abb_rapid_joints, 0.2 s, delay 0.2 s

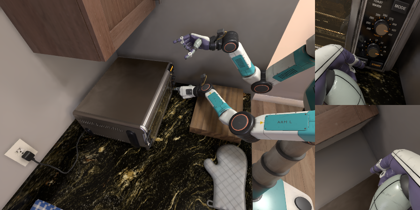R joints 22 10 -5 124 5 -61 78, 596 -150 370, 72 62 -32, 69 -69 21, 65, tips 15 -10 122, 16 103 119, 6 36 87, -9 31 79, -18 32 71. L joints 47 -7 -78 53 -15 -40 140, 597 -239 37, 33 -73 -60, -91 -41 0, 65, tips 15 10 122, 15 -103 119, 6 -36 87, -9 -31 78, -18 -32 70. Torso joints 572. Camera 422 559 792, 29 -61 -74, -94 -33 -9
T_ROB_R: MoveAbsJ [22.5,10.4,-5.5,123.6,5.3,-61.5,77.6], vmax, fine, tool0;
T_ROB_R: g_MoveTo 64.8;
T_ROB_R: Set_thumb [15.0,-10.0,122.0];
T_ROB_R: Set_index [15.8,103.2,118.6];
T_ROB_R: Set_middle [6.2,36.4,87.0];
T_ROB_R: Set_ring [-8.9,31.3,78.9];
T_ROB_R: Set_little [-18.3,32.1,70.9];
T_ROB_L: MoveAbsJ [46.6,-7.4,-78.1,53.5,-15.2,-39.8,140.0], vmax, fine, tool0;
T_ROB_L: g_MoveTo 64.9;
T_ROB_L: Set_thumb [15.0,10.0,122.0];
T_ROB_L: Set_index [15.5,-103.4,118.5];
T_ROB_L: Set_middle [6.2,-36.3,87.0];
T_ROB_L: Set_ring [-8.9,-31.5,78.3];
T_ROB_L: Set_little [-18.5,-31.9,70.5];
Set_torso [572.0];

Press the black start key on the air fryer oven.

T_ROB_R: MoveAbsJ [22.6,10.4,-5.5,123.6,5.2,-61.6,77.6], vmax, fine, tool0;
T_ROB_R: Set_thumb [14.8,-9.7,122.0];
T_ROB_R: Set_index [15.8,103.4,119.0];
T_ROB_R: Set_middle [6.5,36.0,87.1];
T_ROB_R: Set_ring [-9.0,31.2,78.2];
T_ROB_R: Set_little [-17.7,32.2,71.1];
T_ROB_L: MoveAbsJ [49.1,-12.0,-82.3,47.2,-14.2,-39.1,144.3], vmax, fine, tool0;
T_ROB_L: g_MoveTo 65.2;
T_ROB_L: Set_thumb [15.0,9.7,122.0];
T_ROB_L: Set_index [15.7,-102.9,118.4];
T_ROB_L: Set_middle [6.6,-35.9,87.1];
T_ROB_L: Set_ring [-9.0,-31.4,77.8];
T_ROB_L: Set_little [-17.8,-32.0,70.5];
